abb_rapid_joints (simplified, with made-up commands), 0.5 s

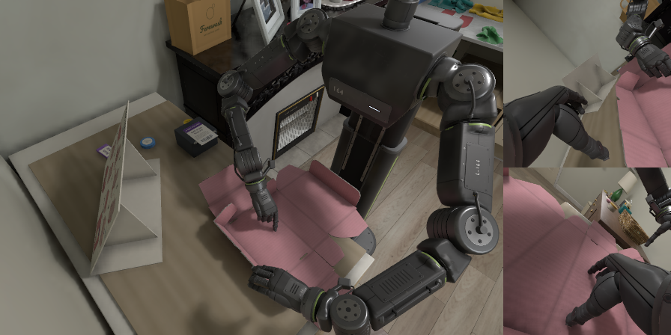R joints 40 37 -73 101 63 -47 -23, 414 -35 22, 0 0 -100, 22 98 0, 52, tips 12 -5 105, 12 83 106, 5 38 53, -8 34 48, -18 34 43. L joints 51 35 -57 58 131 -58 -89, 597 138 133, 13 -51 -85, -21 82 -53, 70, tips 12 6 104, 16 -85 105, 3 -69 103, -11 -74 102, -23 -77 91. Torso joints 772. Base. Camera 824 305 824, -48 -49 -73, -73 69 2
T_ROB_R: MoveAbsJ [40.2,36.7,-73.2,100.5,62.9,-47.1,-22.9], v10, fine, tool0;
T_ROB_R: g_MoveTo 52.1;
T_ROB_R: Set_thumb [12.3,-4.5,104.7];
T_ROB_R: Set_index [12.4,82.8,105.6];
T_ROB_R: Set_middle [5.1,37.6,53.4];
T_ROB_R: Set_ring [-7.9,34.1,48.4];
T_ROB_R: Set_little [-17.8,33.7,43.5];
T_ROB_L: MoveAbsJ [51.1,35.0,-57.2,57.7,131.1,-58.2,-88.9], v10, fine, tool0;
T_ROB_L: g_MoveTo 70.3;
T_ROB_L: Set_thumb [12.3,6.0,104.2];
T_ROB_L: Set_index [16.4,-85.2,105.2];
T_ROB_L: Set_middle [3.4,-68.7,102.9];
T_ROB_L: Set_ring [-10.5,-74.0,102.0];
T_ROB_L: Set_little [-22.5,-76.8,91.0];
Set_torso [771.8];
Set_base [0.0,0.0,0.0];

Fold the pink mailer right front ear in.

T_ROB_R: MoveAbsJ [39.7,36.4,-73.6,99.1,63.0,-46.5,-23.8], v20, fine, tool0;
T_ROB_R: g_MoveTo 36.8;
T_ROB_R: Set_thumb [13.3,12.4,106.6];
T_ROB_R: Set_index [13.4,67.8,107.7];
T_ROB_R: Set_middle [5.1,37.8,53.0];
T_ROB_R: Set_ring [-8.9,35.2,47.2];
T_ROB_R: Set_little [-17.9,34.8,43.3];
T_ROB_L: MoveAbsJ [51.3,34.8,-57.3,57.3,131.1,-58.4,-88.9], v10, fine, tool0;
T_ROB_L: g_MoveTo 60.7;
T_ROB_L: Set_thumb [12.4,11.0,103.2];
T_ROB_L: Set_index [13.3,-88.6,103.4];
T_ROB_L: Set_middle [4.9,-36.6,62.3];
T_ROB_L: Set_ring [-7.9,-33.9,56.4];
T_ROB_L: Set_little [-17.6,-32.5,53.3];
Set_torso [771.0];
